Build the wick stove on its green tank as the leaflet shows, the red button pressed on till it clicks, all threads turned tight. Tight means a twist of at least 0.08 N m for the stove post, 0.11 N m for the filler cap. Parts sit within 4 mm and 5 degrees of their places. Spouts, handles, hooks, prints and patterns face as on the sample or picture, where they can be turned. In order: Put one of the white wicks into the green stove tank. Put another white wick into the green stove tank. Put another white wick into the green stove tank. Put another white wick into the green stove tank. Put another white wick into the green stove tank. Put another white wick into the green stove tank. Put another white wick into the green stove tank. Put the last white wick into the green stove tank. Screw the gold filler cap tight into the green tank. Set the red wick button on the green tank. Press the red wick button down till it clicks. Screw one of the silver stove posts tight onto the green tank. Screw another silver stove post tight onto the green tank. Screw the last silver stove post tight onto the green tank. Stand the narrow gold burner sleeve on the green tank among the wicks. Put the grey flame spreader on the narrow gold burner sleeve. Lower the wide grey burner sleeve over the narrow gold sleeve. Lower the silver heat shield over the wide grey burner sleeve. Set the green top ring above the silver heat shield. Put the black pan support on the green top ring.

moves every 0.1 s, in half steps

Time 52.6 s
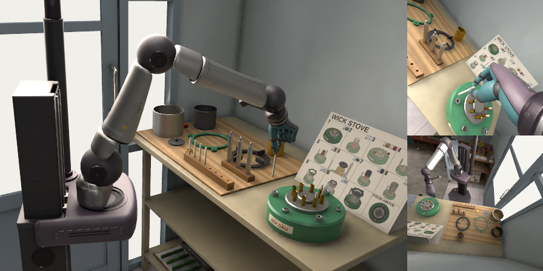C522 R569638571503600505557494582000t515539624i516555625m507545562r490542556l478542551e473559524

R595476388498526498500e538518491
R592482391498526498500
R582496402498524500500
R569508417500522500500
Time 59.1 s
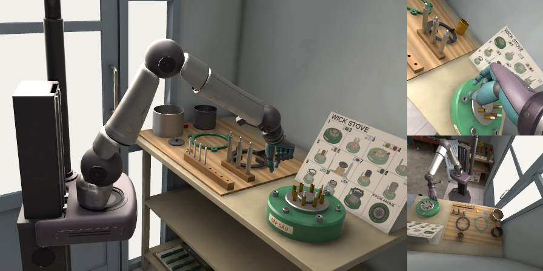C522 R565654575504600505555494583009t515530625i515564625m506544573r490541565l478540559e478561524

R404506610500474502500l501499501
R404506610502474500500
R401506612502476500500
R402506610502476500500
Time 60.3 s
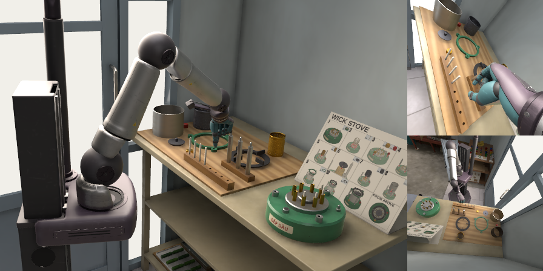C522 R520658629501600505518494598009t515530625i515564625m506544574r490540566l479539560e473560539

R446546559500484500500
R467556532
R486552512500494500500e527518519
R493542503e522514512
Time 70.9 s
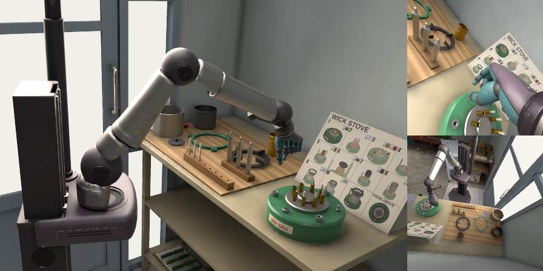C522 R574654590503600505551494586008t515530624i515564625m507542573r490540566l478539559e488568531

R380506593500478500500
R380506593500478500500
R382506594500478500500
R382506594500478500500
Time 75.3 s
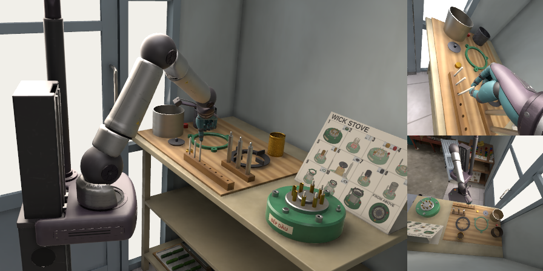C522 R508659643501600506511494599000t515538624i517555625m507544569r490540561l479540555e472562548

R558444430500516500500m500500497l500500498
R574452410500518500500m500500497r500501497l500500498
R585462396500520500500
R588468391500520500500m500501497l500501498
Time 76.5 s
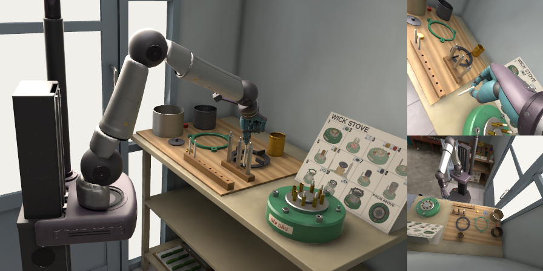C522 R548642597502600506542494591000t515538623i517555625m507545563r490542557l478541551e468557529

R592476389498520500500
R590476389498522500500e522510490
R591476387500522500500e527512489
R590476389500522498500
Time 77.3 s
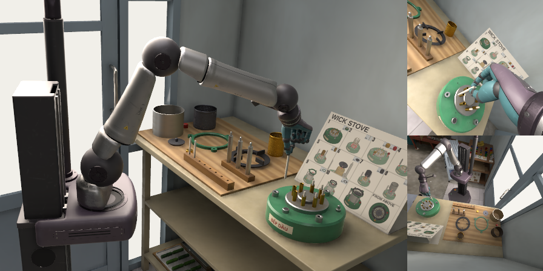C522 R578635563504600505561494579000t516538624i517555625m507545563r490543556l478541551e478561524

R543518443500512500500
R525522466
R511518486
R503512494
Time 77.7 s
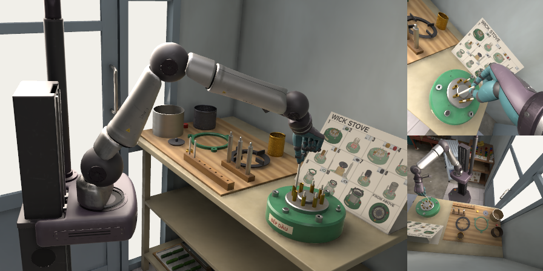C522 R584638555504600504565494576000t516538624i517555625m507545563r490543556l478541551e482563522

R500508498
hold
R498504500
hold
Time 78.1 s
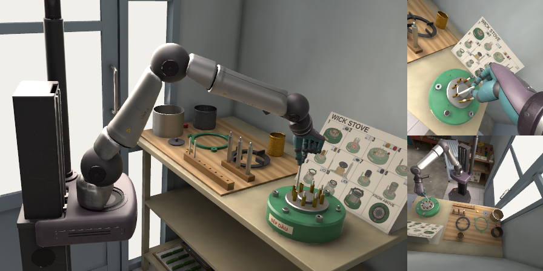C522 R584639555504600504565494576000t516538624i517555625m507545563r490543556l478541551e483564522

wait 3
R496502499
R494506499
R494512499
R496516499
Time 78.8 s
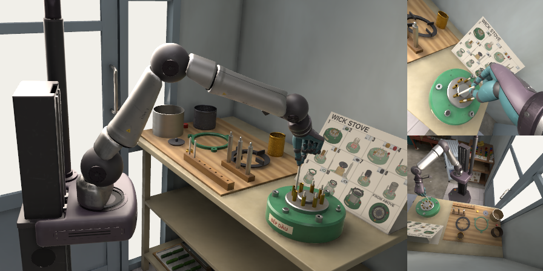C522 R584640555504600504565494576000t516538624i517555625m507545563r490543556l478541551e482564522

R496522499
R498526500
R498522500
hold
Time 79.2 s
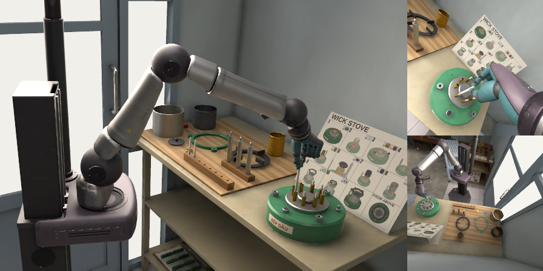C522 R583643555504600504565494576000t516538624i517555625m507545563r490543556l478541551e483564522

hold
Rt501511496
hold
hold
R498494498
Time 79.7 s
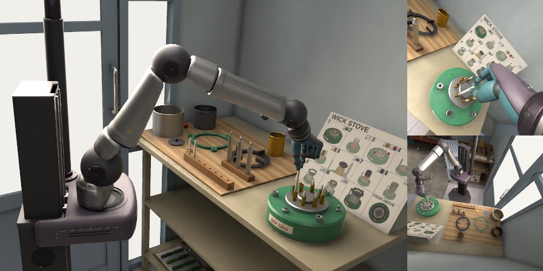C522 R583644556504600504565494576000t516539624i517555625m507545563r490543556l478541551e483564522

R498486498
R498478498
R498476500
R496480499
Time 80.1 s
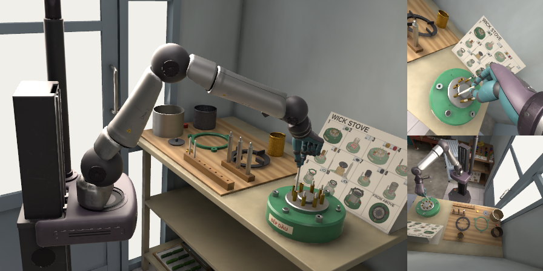C522 R583641555504600504565494576000t516539624i517555625m507545563r490543556l478541551e483564522

hold
hold
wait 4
R500504498
R500506500
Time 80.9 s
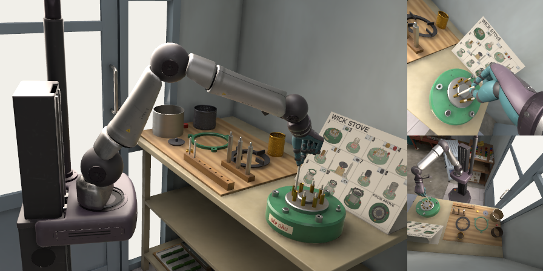C522 R583640555504600504565494576000t516539624i517555625m507545563r490543556l478541551e482563522

R500510500
R500512500
R498518500
R498522498
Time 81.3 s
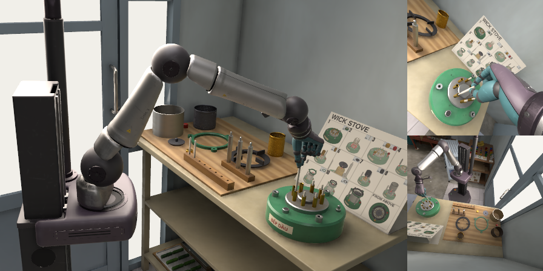C522 R584641556504600504565494576000t516539624i517555625m507545563r490543556l478541551e483564522

R498520498
hold
hold
hold
hold
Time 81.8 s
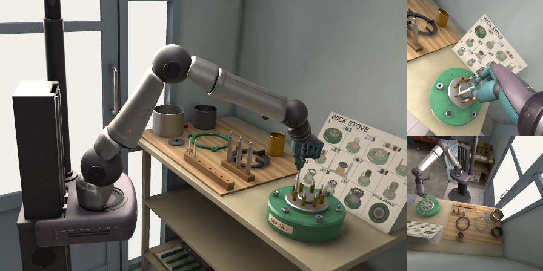C522 R584644555504600504565494576000t516539624i517555625m507545563r490543556l478541551e484564522

R498494500
R498486500
R498480500
R498476500
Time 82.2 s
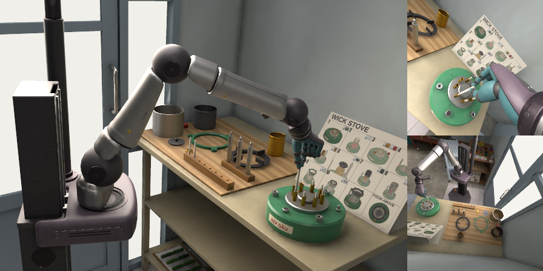C522 R584642556504600504565494576000t516539624i517555625m507545563r490543556l478541551e483564522

hold
R496490497
R498498498
hold
hold
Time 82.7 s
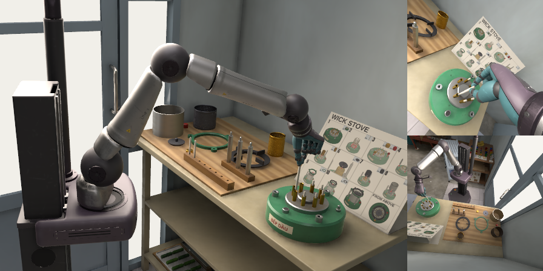C522 R584640555504600504565494576000t516539624i517555625m507545563r490543556l478541551e483564522

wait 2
R498506500
R496512499
R496520499
R496524499
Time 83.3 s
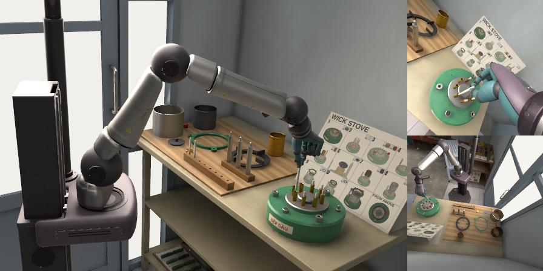C522 R583641555504600504565494576000t516539624i517555625m507545563r490543556l478541551e483564522

R498520500
R498514500
hold
hold
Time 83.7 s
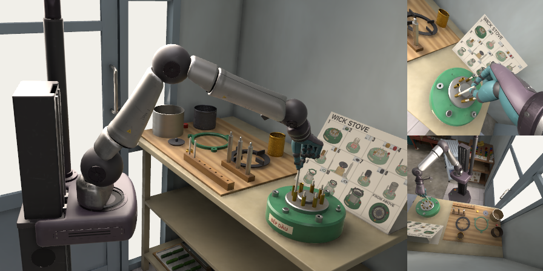C522 R583643556504600504565494576000t516539624i517555625m507545563r490543556l478541551e483564522

hold
R498494500
R498484500
R498478498
R498476498
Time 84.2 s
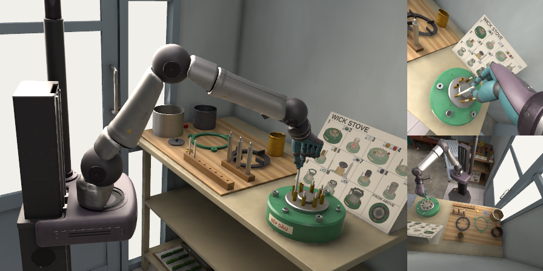C522 R583642556504600504565494576000t516539624i517555625m507545563r490543556l478541551e483564522

R498482498
R498492500
hold
hold
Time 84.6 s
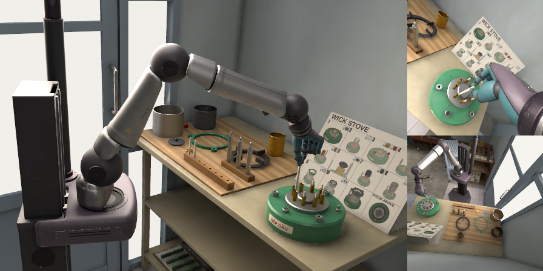C522 R583640556504600504565494576000t516539624i517555625m507545563r490543556l478541551e482564522

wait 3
R498508498
R498514500
R498522500
R498524500
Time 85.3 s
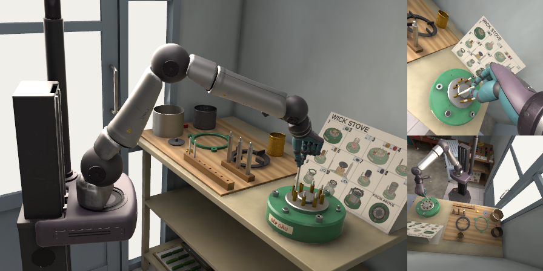C522 R584641556504600504565494576000t516539624i517555625m507545563r490543556l478541551e483564522

R498520498
hold
hold
hold
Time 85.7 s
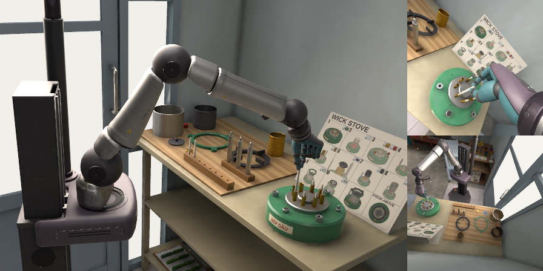C522 R584643556504600504565494576000t516539624i517555625m507545563r490543556l478541551e484564522

R498504500
hold
R496510499
R494522497
R493540497
R493556495
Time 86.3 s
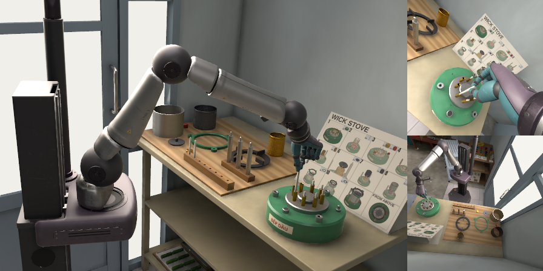C522 R583645556504600504565494576000t516539624i517555625m507545563r490543556l478541551e484564521

R493570495
R497578495
R496580499e527518497
R496572499
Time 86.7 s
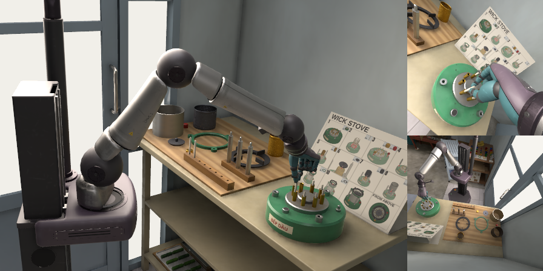C522 R583656555504600505565494576000t515539624i517555625m507545563r490543556l478541551e487567520

R496560499
R496548499
R496534499
Rt503510496
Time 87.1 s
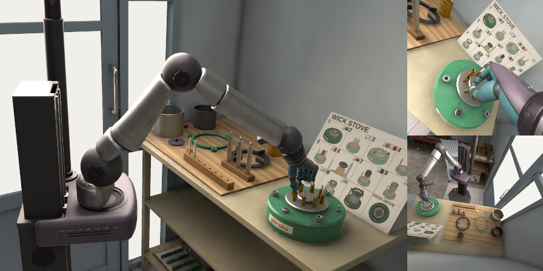C522 R583663555504600504565494576000t515539624i517555625m507545563r490543556l478541551e490569520

hold
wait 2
Rt501505499i501494498
R496506497t500500501i500499500
R496504497t500498500i500502500
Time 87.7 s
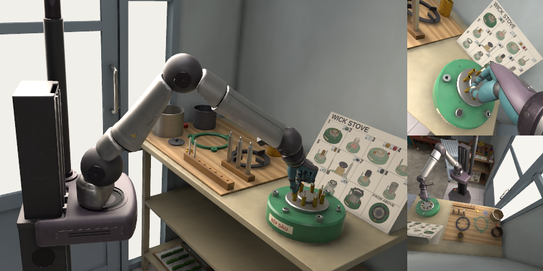C522 R583664555504600505565494576000t515538624i517555625m507545563r490543556l478541551e491569519

R496500497t500496500i499504500
R496488497t500493500i499507500m500500502r500499502l500499502
R496472499t500492500i499508499m500500504r501497503l501497503
R491456506500498500500t500496501i499506500m500499504r500499505l501498505
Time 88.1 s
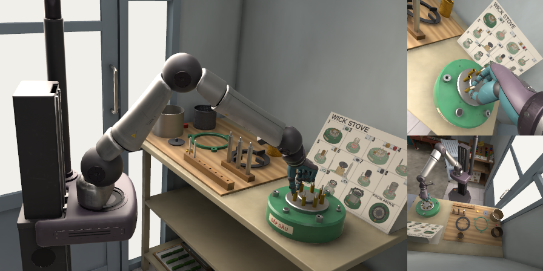C522 R583662555504600504565494576007t515532624i516562625m507545565r490542558l478540553e490568520

R482450519500496500500t500498500i499502500m500499507r500499503
R461454545500492500500m500500504r500500502
R440464570500486500500i500499500m499501504r500500502l500500502
R421478593500482500500m499500502r500500502
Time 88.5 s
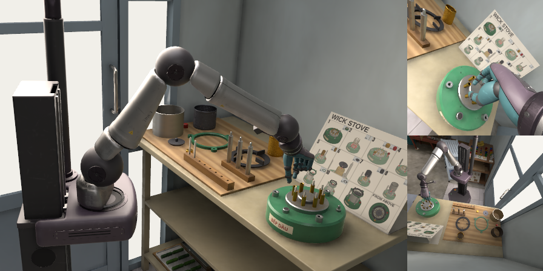C522 R578655561504600505562494578009t515530624i515565625m507544571r490541561l479539556e485565522

R411490603500482500500i500499500m500500502r500500502l500500502
R408498609500480500500m500500502r500500502
R406502610500480500500m500500502r500500502l500500502
R406504610500480500500r500500502
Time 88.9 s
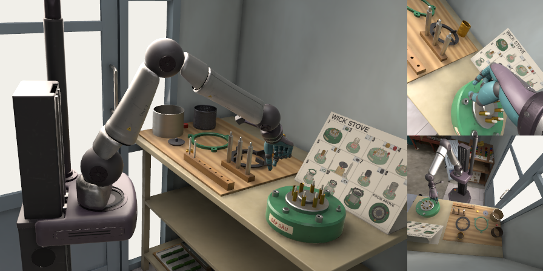C522 R564654577503600505554494584009t515530624i515564625m506544573r490541564l478539558e478561526

R404506610500480500500
R404504610500480500500m500500501r500499501
R404506610502480500500
R406504610502480500500
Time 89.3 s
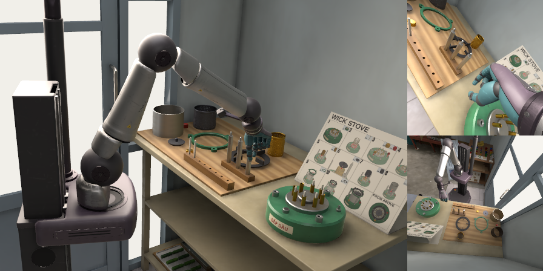C522 R549654595503600505544494589009t515530624i515564625m506544574r490540566l478539559e473559530

R406506610502480500500
R406506610500480500500e480496539
R406504610500480500500
R404504610500480500500
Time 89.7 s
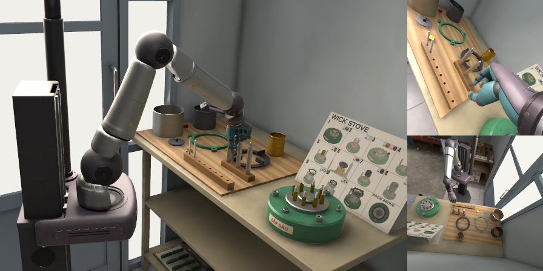C522 R535655613502600505534494594009t515530624i515564625m506544574r490540566l478539559e471558535

R404504610500480500500
R406506608500480500500
R406506610502480500500
R406510610502480500500
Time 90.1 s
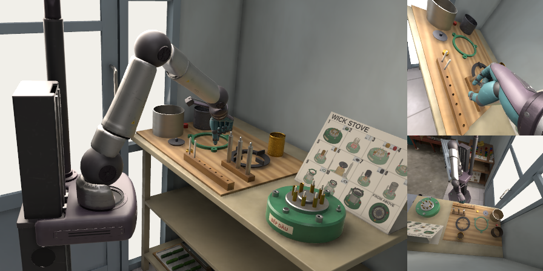C522 R522656629501600505525495597009t515530624i515564625m506544574r490540566l478539559e470559542

R406514606502482500500
R414524598500482500500
R427534582500484500500
R448546557500488500500
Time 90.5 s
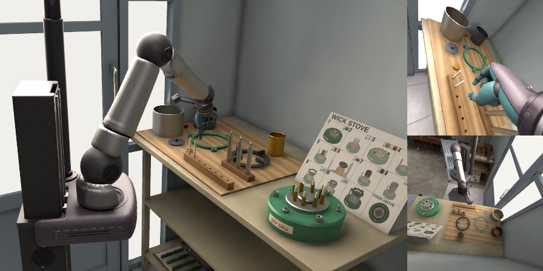C522 R506659647501600505514495599009t515530624i515564625m506544574r490540566l478539559e470562551

R470556531502492500500
R486552512
R496540501
R498524500
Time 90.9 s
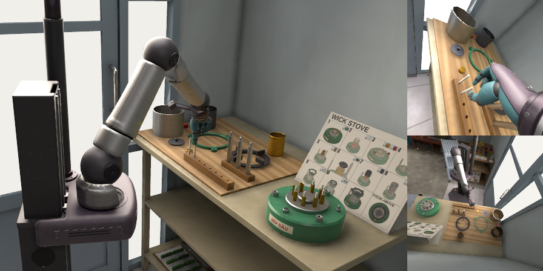C522 R503667652500600506511494599009t515530624i515564625m506544574r490540566l478539559e474565555

hold
hold
hold
hold
Rt500504500i501495500
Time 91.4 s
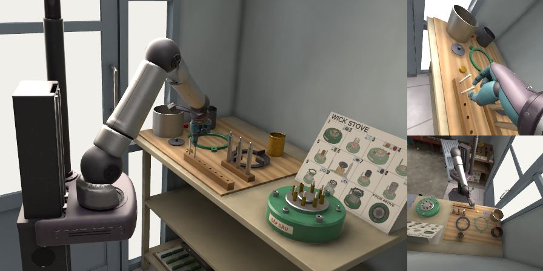C522 R503668652500600506511494599009t515530624i515564625m506544574r490540566l478539559e475566556

hold
Ri500495500
Rt500503500i500495500
Rt500503500i500495500
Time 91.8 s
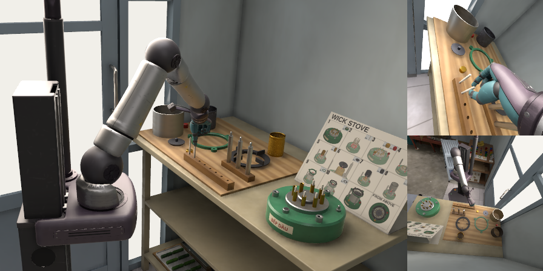C522 R503668652500600506511494599001t515534624i516557626m506544574r490540566l478539559e475566556

Ri501494500
Rt500503501i501494500
Rt500501500i500498499
Ri500499499m500500499r500500499l501500499
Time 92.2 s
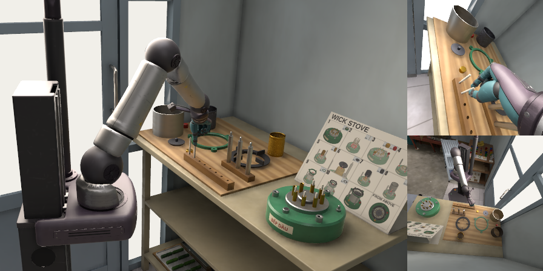C522 R503668652500600506511494599000t515534625i516553626m506544574r490540566l478539559e475566556

Rt500501499i500500499m500500498
Ri500501499
Rr500501499
hold
hold
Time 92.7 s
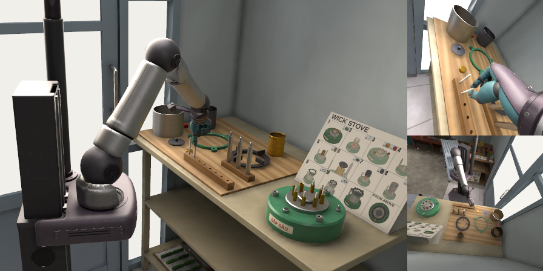C522 R503668652500600506511494599000t515533625i517552626m506544573r490541564l479539558e475566556

R498486498t501508498i500499499m500500499l500501499
R498468498t502513496i501495497m500500497r500500497l500500498
R499446496t502516494i501492496l500500497
R503432493500502498500i502493496m500500497l501500498
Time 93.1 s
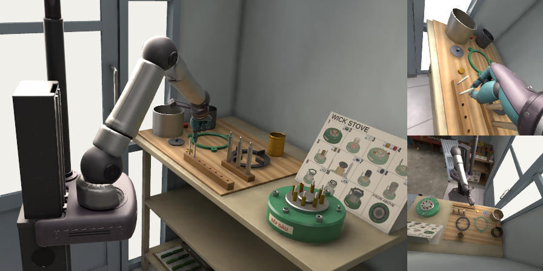C522 R503663652500600506511494599000t515535624i517551625m506544570r490541562l479539556e473565555

R521430475500506500500t502519495i502488496m500500497r500500497l501501498
R543434457500510500500m500500497l501501498
R570442434500514500500t502515496i502484494m500500497r500500497l500500498e479478459
R589452415500516500500m500500497r500501497l500500498e486480455
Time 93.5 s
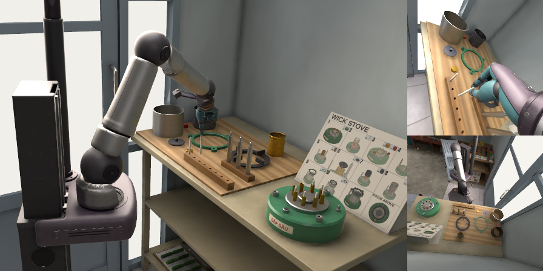C522 R510653645501600506516494599000t514537625i516552626m506544566r490541559l479540554e468561549

R600462405500516500500
R605468400500516500500i502487495m500501497l500501498
R607472398500516500500
R607474398500518500500t503516495r499501499
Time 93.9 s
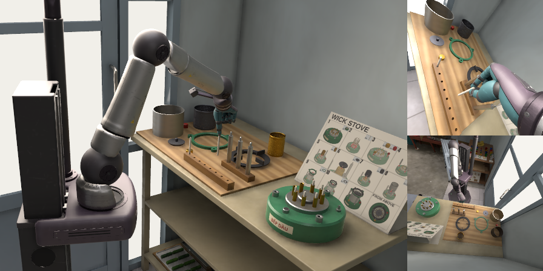C522 R527647630501600506525494597000t514537625i516553626m506545563r491542557l479541552e468559542

R605476398498518500500
R605476398498518500500i503485495r499501499l500501499
R605474398500518500500
R607474398500518500500
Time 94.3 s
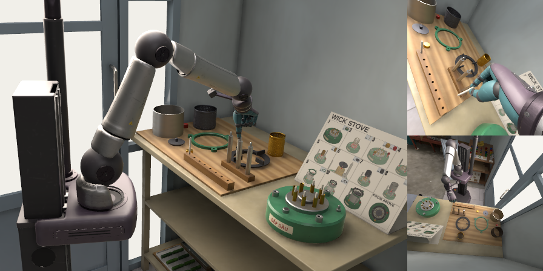C522 R544643614502600506534494594000t515538625i518553626m506545563r490542556l478542551e471559537

R607474396500518500500
R605476398500518500500
R605476398500518500500
R605476398500518498500t504515495i500484494
